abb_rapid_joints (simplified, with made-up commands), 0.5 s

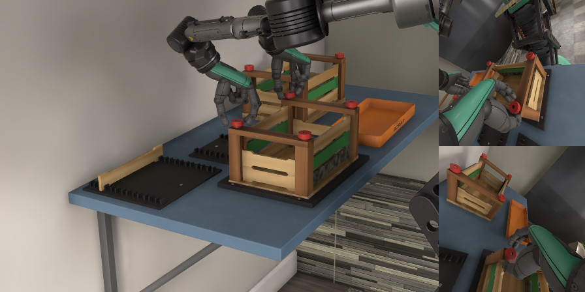R joints 72 10 -83 58 54 -115 149, 523 -128 156, -1 0 -100, -25 -97 1, 36, tips 15 21 124, 24 72 125, 6 72 125, -10 40 66, -21 39 60. L joints 77 17 -87 39 116 -94 -117, 520 122 158, 0 -1 -100, 72 69 -1, 35, tips 15 -22 124, 24 -72 125, 6 -72 125, -10 -40 66, -21 -39 59. Torso joints 354. Base. Camera -284 1435 667, 51 -79 -35, -84 -54 -3
T_ROB_R: MoveAbsJ [72.3,10.0,-83.1,57.6,53.8,-115.5,148.9], v10, fine, tool0;
T_ROB_R: g_MoveTo 35.5;
T_ROB_R: Set_thumb [15.2,21.3,123.9];
T_ROB_R: Set_index [23.8,71.7,125.3];
T_ROB_R: Set_middle [6.1,72.0,125.4];
T_ROB_R: Set_ring [-9.9,39.9,66.0];
T_ROB_R: Set_little [-21.4,39.0,59.8];
T_ROB_L: MoveAbsJ [77.1,17.0,-87.4,38.6,116.3,-94.1,-116.9], v10, fine, tool0;
T_ROB_L: g_MoveTo 35.2;
T_ROB_L: Set_thumb [14.9,-21.6,124.4];
T_ROB_L: Set_index [23.6,-71.8,125.3];
T_ROB_L: Set_middle [6.1,-71.8,125.4];
T_ROB_L: Set_ring [-9.9,-40.3,65.6];
T_ROB_L: Set_little [-21.1,-38.6,59.2];
Set_torso [353.8];
Set_base [0.0,0.0,0.0];

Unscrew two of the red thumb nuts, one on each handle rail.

T_ROB_R: MoveAbsJ [72.6,13.4,-85.1,65.1,52.6,-113.9,145.1], v60, fine, tool0;
T_ROB_R: g_MoveTo 6.3;
T_ROB_R: Set_thumb [15.9,36.5,122.2];
T_ROB_R: Set_index [23.2,59.4,124.3];
T_ROB_R: Set_middle [6.1,59.5,124.1];
T_ROB_R: Set_ring [-9.9,39.9,65.0];
T_ROB_R: Set_little [-21.0,39.1,59.3];
T_ROB_L: MoveAbsJ [76.0,21.7,-85.9,45.4,116.9,-88.7,-108.4], v60, fine, tool0;
T_ROB_L: g_MoveTo 4.4;
T_ROB_L: Set_thumb [16.9,-49.7,116.8];
T_ROB_L: Set_index [22.7,-55.6,122.2];
T_ROB_L: Set_middle [6.1,-55.5,121.3];
T_ROB_L: Set_ring [-9.9,-40.3,63.1];
T_ROB_L: Set_little [-20.6,-39.1,56.7];
Set_base [-0.2,0.0,0.0];
